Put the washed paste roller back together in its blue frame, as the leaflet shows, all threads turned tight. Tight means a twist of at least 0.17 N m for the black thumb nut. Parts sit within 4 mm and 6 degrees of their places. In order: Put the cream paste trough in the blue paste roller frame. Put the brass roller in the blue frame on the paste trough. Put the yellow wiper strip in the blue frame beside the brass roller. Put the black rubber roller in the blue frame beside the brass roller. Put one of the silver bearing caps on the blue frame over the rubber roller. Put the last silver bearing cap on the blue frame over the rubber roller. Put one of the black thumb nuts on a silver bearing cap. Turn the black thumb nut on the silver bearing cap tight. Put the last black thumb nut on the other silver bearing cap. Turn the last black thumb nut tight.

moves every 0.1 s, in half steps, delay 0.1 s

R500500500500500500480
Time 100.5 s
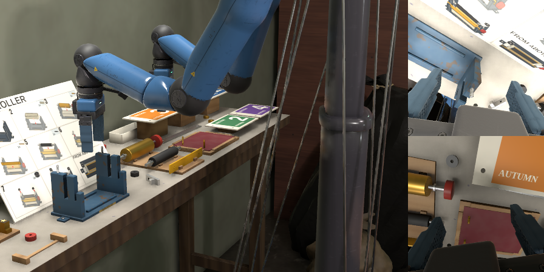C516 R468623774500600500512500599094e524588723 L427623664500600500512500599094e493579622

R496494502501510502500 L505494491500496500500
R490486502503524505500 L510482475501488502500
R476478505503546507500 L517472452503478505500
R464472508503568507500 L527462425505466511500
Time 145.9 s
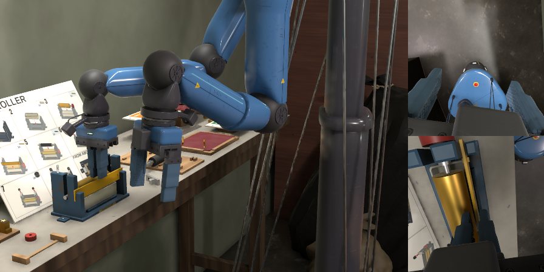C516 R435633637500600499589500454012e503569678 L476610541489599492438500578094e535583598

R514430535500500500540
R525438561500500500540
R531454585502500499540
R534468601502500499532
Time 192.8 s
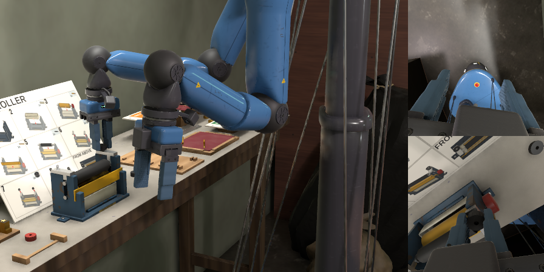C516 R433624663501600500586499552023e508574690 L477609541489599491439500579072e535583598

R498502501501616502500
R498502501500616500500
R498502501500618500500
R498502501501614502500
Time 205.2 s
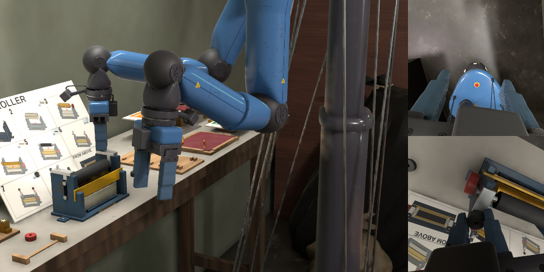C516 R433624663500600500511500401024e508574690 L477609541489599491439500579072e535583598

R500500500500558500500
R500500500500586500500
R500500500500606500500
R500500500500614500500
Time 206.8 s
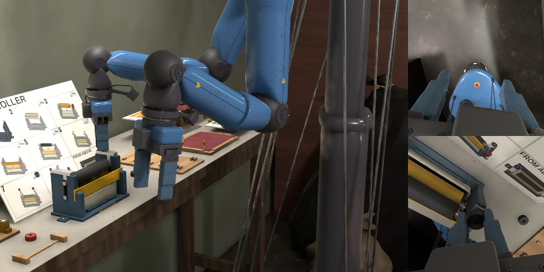C516 R433624663500600500481500598024e508574690 L477609541489599491439500579072e535583598

R497500499501616502500
R497500499501616502500
R498500501501616502500
R498500501500616500500
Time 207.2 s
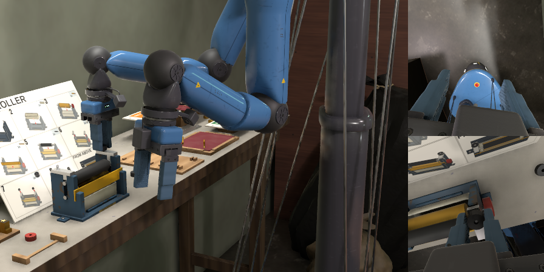C516 R433624663501600500565500576024e508574689 L477609541489599491439500579072e535583598

R498500501500616500500
R498500501501614502500
R498500501501614502500
R498500501501616502500
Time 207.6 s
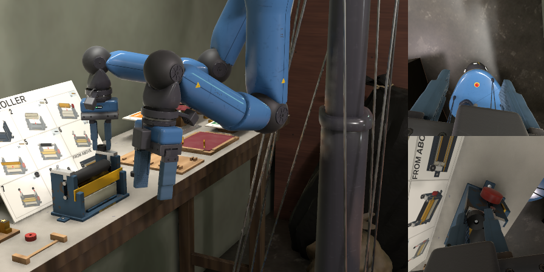C516 R433624663501600500600499499024e508574690 L477609541489599491439500579072e535583598

R498500501501614502500
R500500500501596502500
R500500500500572500500
R500500500500540500500
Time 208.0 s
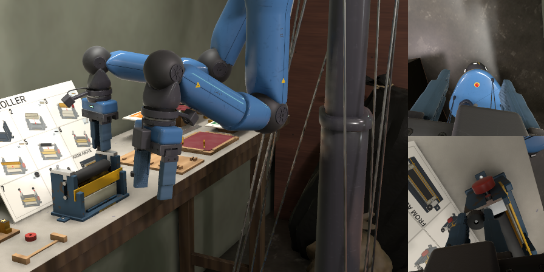C516 R433624663500600500567500426024e508574690 L477609541489599491439500579072e535583598

R500500500500514500500
hold
hold
R500500500500500500512
hold
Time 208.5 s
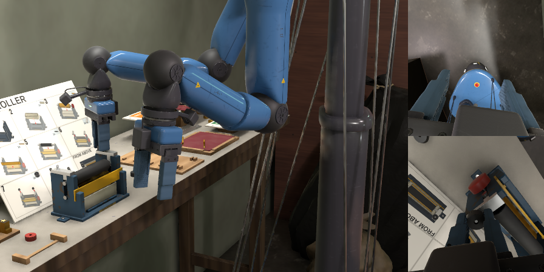C516 R433624663500600500552500415024e508574690 L477609541489599491439500579072e535583598

hold
hold
hold
hold
R500500500500484500500
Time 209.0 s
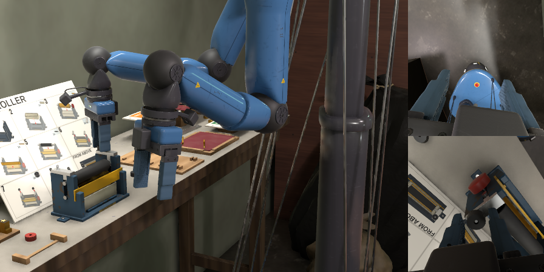C516 R433624663500600500552500415036e508574690 L477609541489599491439500579072e535583598

R500500500500456500500
R501498502500426500500
R501498502500402500500
R500500500500390500500
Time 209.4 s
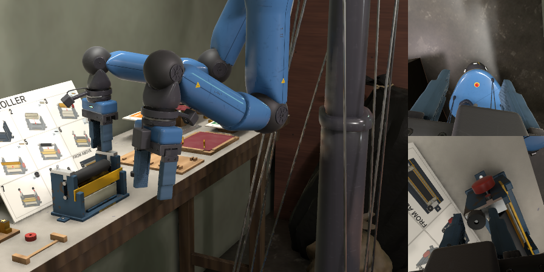C516 R433624663500600500576500436036e508574690 L477609541489599491439500579072e535583598

R500500500500386500500
R500500500500384500500
R502500499500384500500
R502500499499384498500
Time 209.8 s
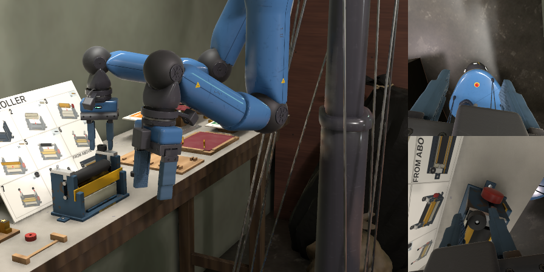C516 R433624663500600500599500516036e508574690 L477609541489599491439500579072e535583598

R500500500499384498500
R500498500500386500500
R500498500500386500500
R500500500500384500500
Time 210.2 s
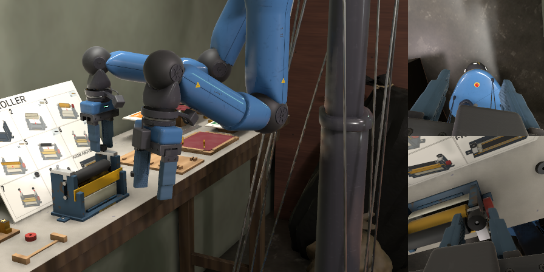C516 R433624663500600500550500587036e508574690 L477609541489599491439500579072e535583598

R500500500500384500500
R501500502500384500500
R501500502500384500500
R500500500500386500500
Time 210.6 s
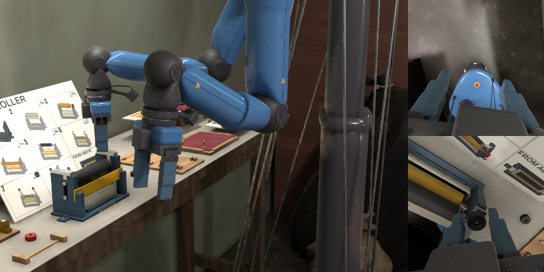C516 R433624663500600500464500593036e508574690 L477609541489599491439500579072e535583598

R500498500500386500500
R500498500500384500500
R500500500500384500500
R500500500500384500500
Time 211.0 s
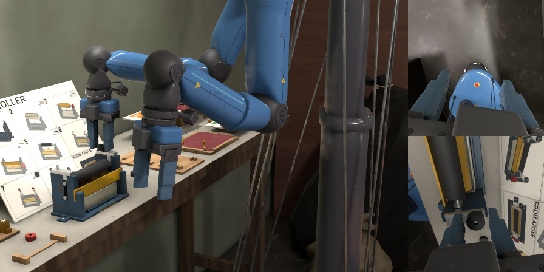C516 R433624663500600500405500531036e508574690 L477609541489599491439500579072e535583598

R500500500500384500500
R500500500500386500500
R500500500500386500500
R500498500500384500500
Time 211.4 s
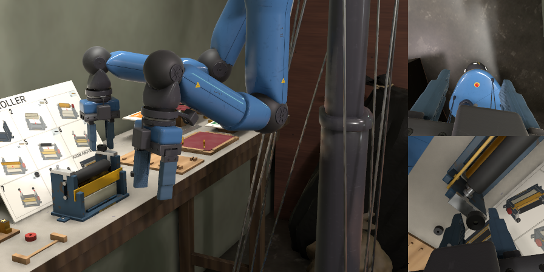C516 R433624663500600500416500446036e508574690 L477609541489599491439500579072e535583598

R500498500500384500500
R500500500500396500500
R502500499500414500500
R502500499500442500482
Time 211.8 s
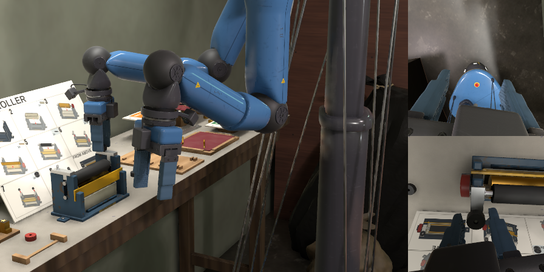C516 R433624663500600500484500401036e508574690 L477609541489599491439500579072e535583598

R500500500500474500500
hold
hold
hold
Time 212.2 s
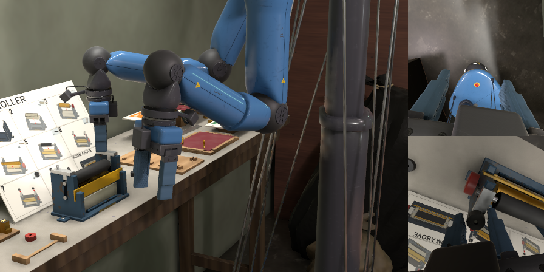C516 R433624663500600500511500401025e508574690 L477609541489599491439500579072e535583598

hold
R500498500500516500492
R500498500500544500500
R500498500500574500500
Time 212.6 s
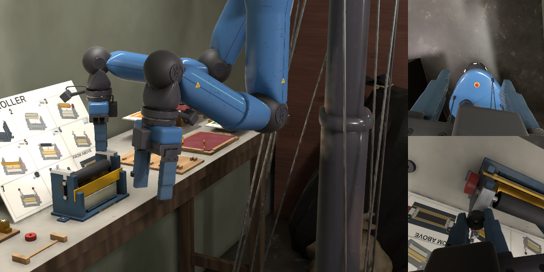C516 R433624663500600500506500400024e508574690 L477609541489599491439500579072e535583598

R500498500501598502500
R502498499501612502500
R502498499500616500500
R502498499500614500500
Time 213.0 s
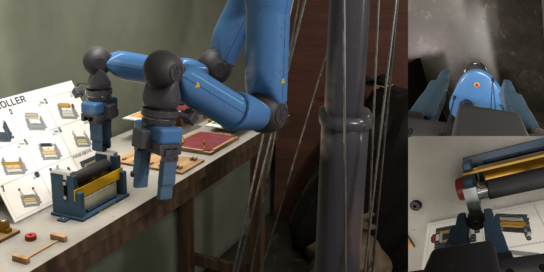C516 R433624663500600500441500420024e508574690 L477609541489599491439500579072e535583598

R499498498500614500500
R499500498500616500500
R499500498501616502500
R499500498501616502500
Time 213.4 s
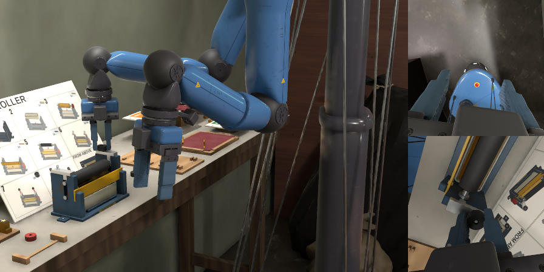C516 R433624663500600500400500495024e508574690 L477609541489599491439500579072e535583598

R499500498500616500500
R499500498498616501500
R497500499499616503500
R497500499501614502500
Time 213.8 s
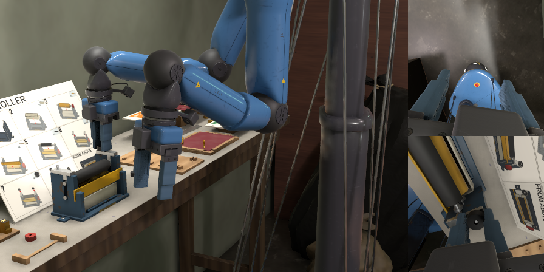C516 R433624663501600500433500574024e508574690 L477609541489599491439500579072e535583598

R497500499501614502500
R497500499501616502500
R497500499500616500500
R497500499500616500500
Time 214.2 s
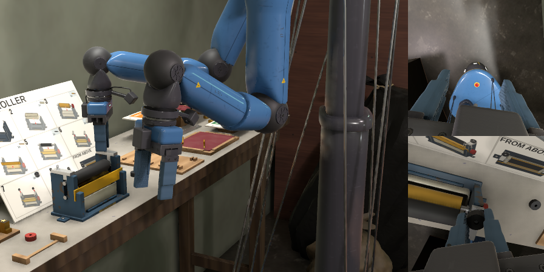C516 R433624663501600500514500599024e508574690 L477609541489599491439500579072e535583598

R498500501501616502500
R498500501501616502500
R498500501501616502500
R498500501500616500500
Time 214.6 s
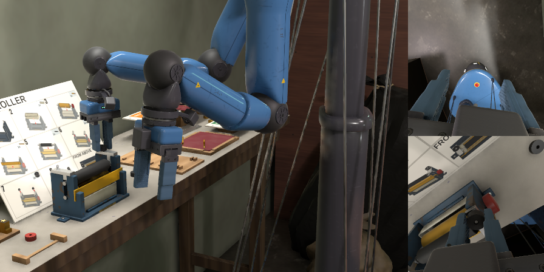C516 R433625663501600500586500551024e508574690 L477609541489599491439500579072e535583598

R498500501500616500500
R498500501501616502500
R498500501501616502500
R499500503500604500500
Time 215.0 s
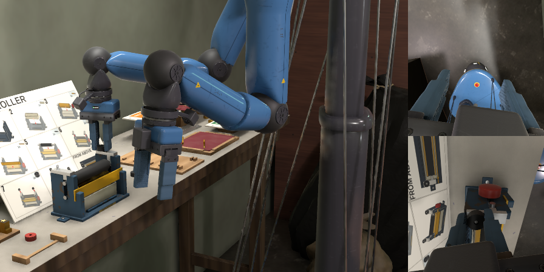C516 R433625663500600499594500466024e508574690 L477609541489599491439500579072e535583598

R501500502500586500500
R500500500500558500500
R500500500500526500500
hold
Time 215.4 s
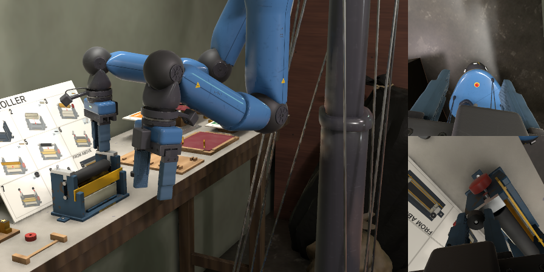C516 R433625663500600499554499416024e508574690 L477609541489599491439500579072e535583598

hold
R500500500500498500512
hold
hold
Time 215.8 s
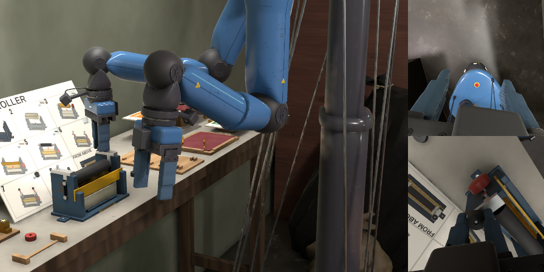C516 R433625663500600499552499415024e508574690 L477609541489599491439500579072e535583598

hold
hold
hold
R501498502500496500500
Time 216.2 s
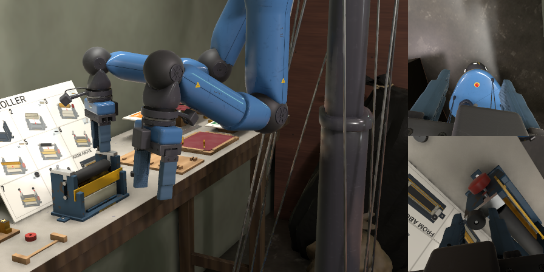C516 R433625663500600499552499415036e508574690 L477609541489599491439500579072e535583598

R501498502500474500500
R500500500500448500500
R500500500500422500500
R500500500500402500500
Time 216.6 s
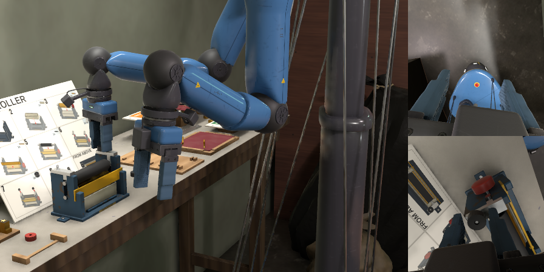C516 R433625663500600499574499433036e508574690 L477609541489599491439500579072e535583598

R502500499500394500500
R502498499500394500500
R500498500500394500500
R500500500500392500500
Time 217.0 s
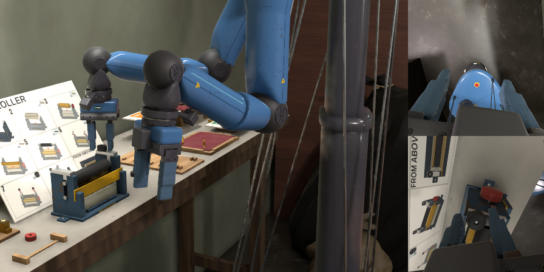C516 R433624663500600500600500507036e508574690 L477609541489599491439500579072e535583598

R500500500500394500500
R500500500500394500500
R500500500500392500500
R500500500500392500500
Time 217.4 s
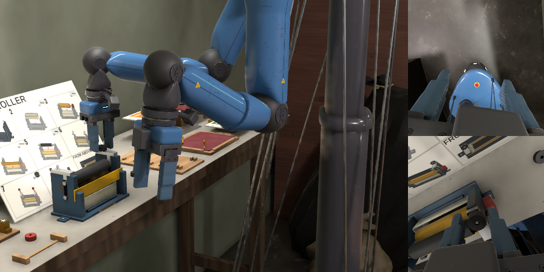C516 R433625663500600500563500578036e508574690 L477609541489599491439500579072e535583598

R501500502500394500500
R501498502500392500500
R500498500502392499500
R500500500502396499500
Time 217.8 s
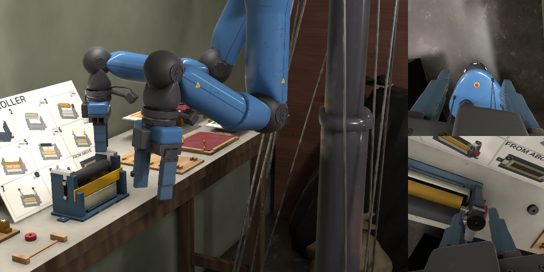C516 R433624663500600500485500599036e508574690 L477609541489599491439500579072e535583598

R500500500500414500500
R500500500500436500482
R500500500500464500500
R502498499500488500500
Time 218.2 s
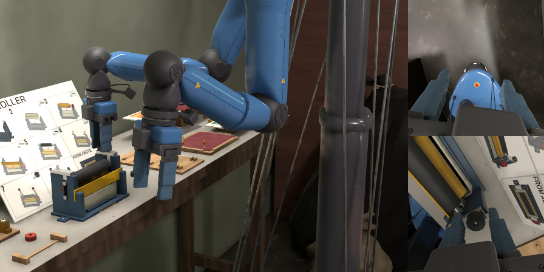C516 R433625663500600500433500574035e508574690 L477609541489599491439500579072e535583598

hold
hold
hold
R501498502500504500493
R501498502500524500500
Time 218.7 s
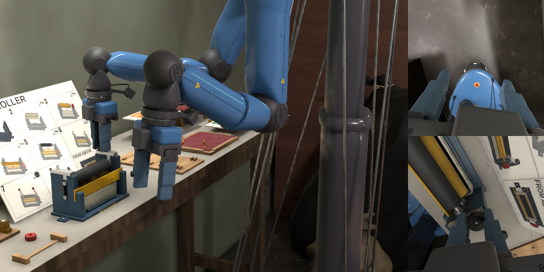C516 R433625663500600500432500573024e508574690 L476609541489599491439500579072e535583598

R500498500500550500500
R500498500500576500500
R500498500500594500500
R500498500500600500500
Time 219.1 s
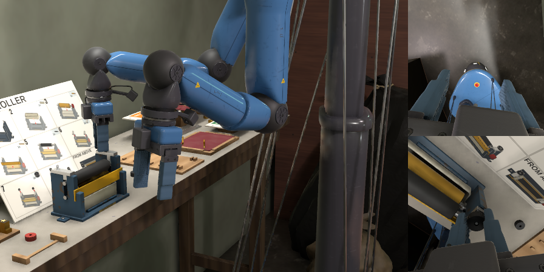C516 R433625663500600500470500595024e508574689 L477609541489599491439500579072e535583598

R500498500500602500500
R500498500500604500500
R500498500500602500500
R502498499500602500500
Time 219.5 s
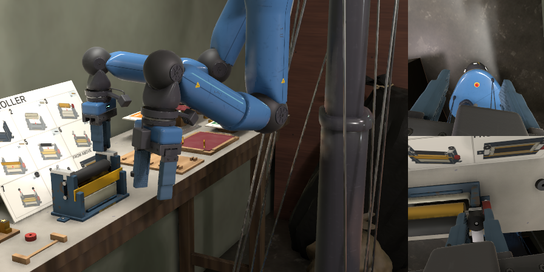C516 R433625663501600500547500588024e508574690 L477609541489599491439500579072e535583598

R502498499500604500500
R499498498500602500500
R499498498500602500500
R499498498501604502500
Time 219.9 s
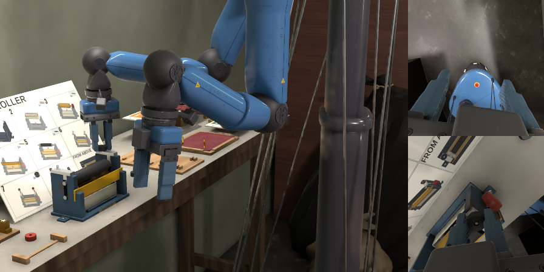C516 R433625663501600500595499530025e508574690 L477609541489599491439500579072e535583598

R499498498501602502500
R500500500500584500500
R500500500500564500500
R500500500500536500500
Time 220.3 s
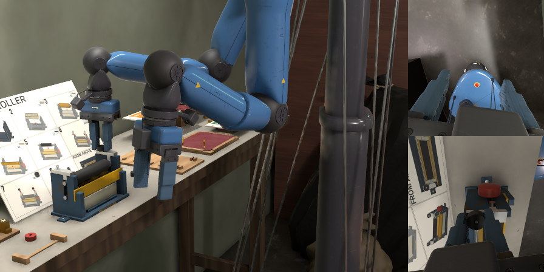C516 R433625663500600500593500463025e508574690 L477609541489599491439500579072e535583598

hold
hold
R500500500500514500500
R501500502500528500500
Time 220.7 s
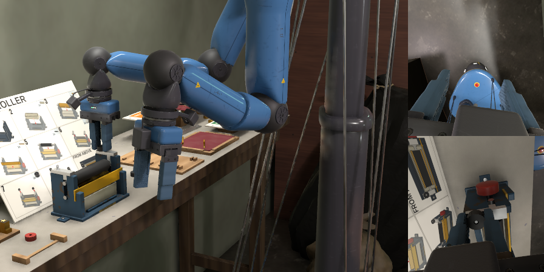C516 R433625663500600500588500453024e508574690 L477609541489599491439500579072e535583598

R501500502500532500500
R500500500500530500500
R500500500500520500500
hold
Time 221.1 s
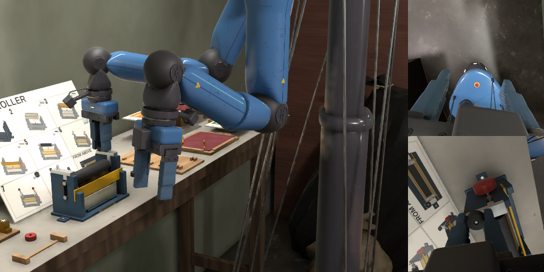C516 R433625663500600500576500435024e508574690 L477609541489599491439500579072e535583598

hold
R500500500500502500512
hold
hold
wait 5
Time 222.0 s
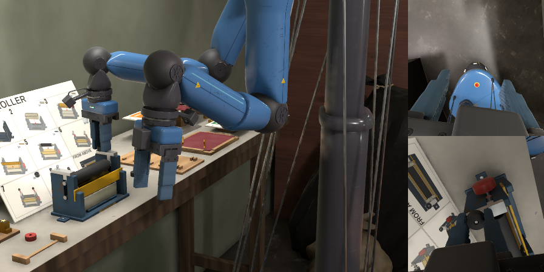C516 R433625663500600500575500434024e508574690 L477609541489599491439500579072e535583598

hold
hold
R500496500 L500500504500498500476
R501486502 L497502521501494502500
R503474505500498500500 L495504545503492501500
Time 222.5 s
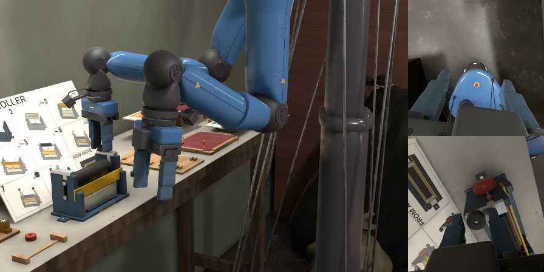C516 R433624663500600500575500433036e508574690 L477609542489599491438500579072e535583598

R515464522501492502500 L488508578505486502500
R529464542501484502500 L483510605508478503500
R548474568499474503500 L480510618509476500500
R561486586499466503500 L479510620509476500500
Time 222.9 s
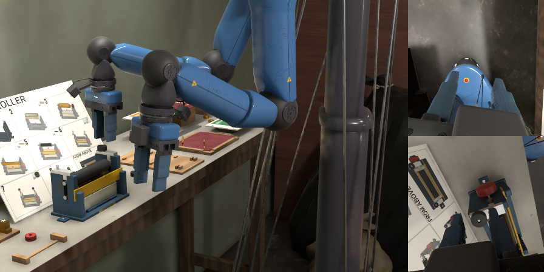C516 R436618668499600500579501438036e511576692 L474611557489599493430497571048e542583602

R564494594501464502500 L477506619509476500500
R565494595501464502500 L474504618509476500500
R565494595504464503500 L473502617509476500500
R565494595505464502500 L471500617509476500500
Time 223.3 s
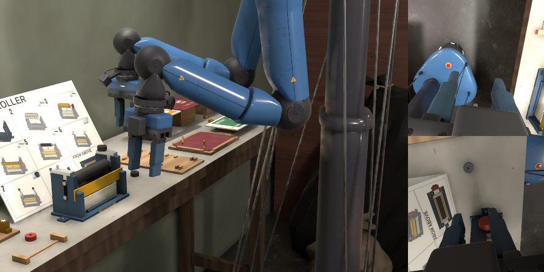C516 R449615688496600498592503461036e527581700 L468613584490599496418494556048e548582598

R565494595505462502500 L470498620508476498500
R565494595505462502500 L472498619508476498500
R566494597505464502500 L475496620508476498500
R567494599507464501500 L475498620508476498500
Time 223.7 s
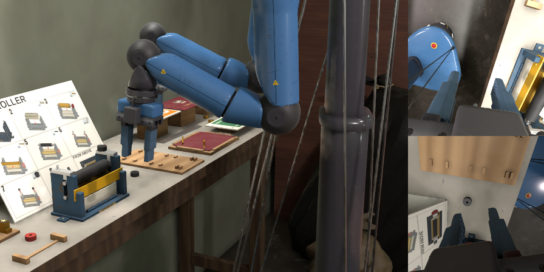C516 R464613709494600500599506489036e542583703 L462613609491600499409493540048e540583594

R566494597507464501500 L477502619507476497500
R565494595509464500500 L481504619506476495500
R563494596509464500500 L484508620505476496500
R564494598511462499500 L484514620503476496500
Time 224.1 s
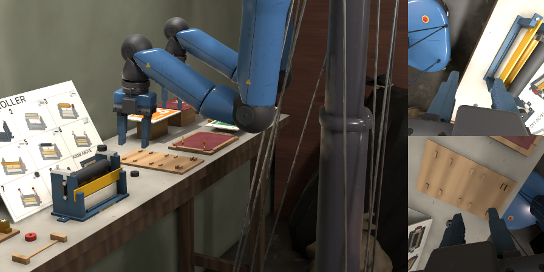C516 R478612730492600503598508516036e551583700 L457613636494600501403494522048e527583599

R567494599510462498500 L487522617503476496500
R567494599509464496500 L488528616505476496500
R566494597511466495500 L488536616503476496500
R561494593511466495500 L488544612501474497500
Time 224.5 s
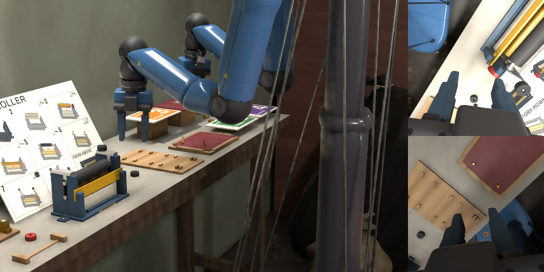C516 R492610752491599506590506544036e551583698 L455618661497600501400497504048e515580611

R548494573509474496500 L490554604501474497500
R532496549507482497500 L489564598501476497500
R518500525 L488572587501478497500
R506500508 L489576576502478499500
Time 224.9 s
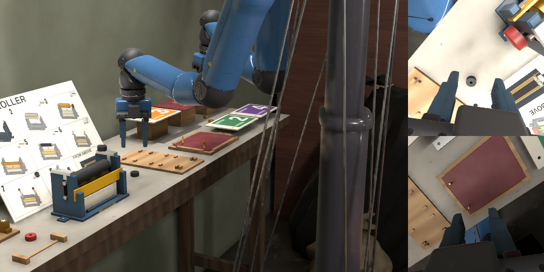C516 R503609768491599510579501561036e548583700 L452630684499600500401499485048e506574625

L491566555502482499500
L492546535502488499500
L494524516503492501500
hold
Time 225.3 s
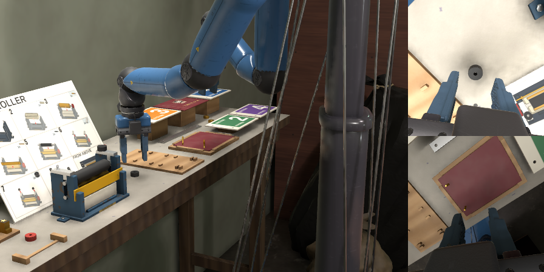C516 R503609769492599511579500561036e547583700 L450645697501600499404500472048e499566637

L500500500500500500500
hold
hold
L500510500
